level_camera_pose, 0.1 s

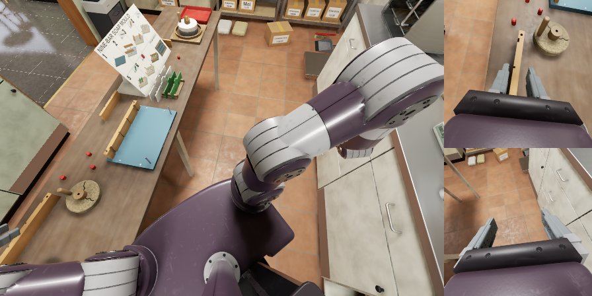R 398 537 392, 26 59 76, 96 -6 -28, 94. L -728 677 37, 19 69 69, 96 1 -27, 38. Base. Camera 771, 0 88 47, 100 0 0
R600634348526559576596494472094 L318669259519569569596501473038 B500500500

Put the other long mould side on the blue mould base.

L318670257519570569596501472038
